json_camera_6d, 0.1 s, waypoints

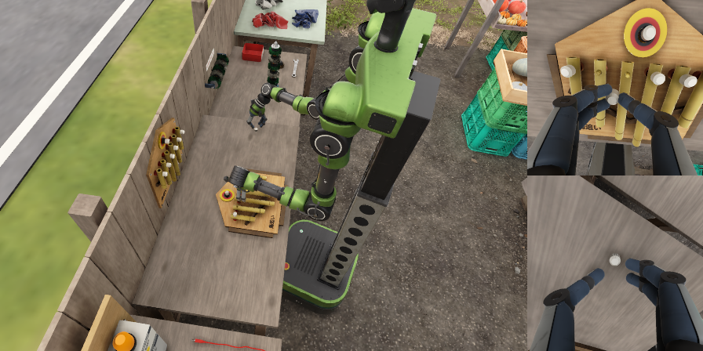R -41 -294 1962, -4 61 79, 90 -32 30, 30, tips 0 -24 146, 12 23 147, -12 23 147. L -98 95 1599, -4 64 76, 16 -75 64, 8, tips 0 12 144, 12 -13 146, -12 -14 146. Base. Camera 2225, 4 -61 -79
{"right": {"position": [-0.041, -0.294, 1.962], "rotation": [-0.437, -0.725, 0.533, 0.898, -0.322, 0.299], "gripper": 0.030, "thumb": [0.000, -0.024, 0.146], "index": [0.012, 0.023, 0.147], "middle": [-0.012, 0.023, 0.147]}, "left": {"position": [-0.098, 0.095, 1.599], "rotation": [-0.986, -0.152, 0.070, 0.161, -0.751, 0.640], "gripper": 0.008, "thumb": [0.000, 0.012, 0.144], "index": [0.012, -0.013, 0.146], "middle": [-0.012, -0.014, 0.146]}, "base": [0.000, 0.000, 0.000]}

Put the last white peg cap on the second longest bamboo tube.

{"right": {"position": [-0.040, -0.295, 1.963], "rotation": [-0.440, -0.724, 0.531, 0.897, -0.324, 0.301], "gripper": 0.030, "thumb": [0.000, -0.024, 0.146], "index": [0.012, 0.023, 0.147], "middle": [-0.012, 0.023, 0.147]}, "left": {"position": [-0.126, 0.127, 1.598], "rotation": [-0.986, -0.154, 0.067, 0.160, -0.742, 0.651], "gripper": 0.000, "thumb": [0.000, 0.000, 0.139], "index": [0.012, -0.001, 0.141], "middle": [-0.012, -0.001, 0.140]}, "base": [0.000, 0.000, 0.000]}
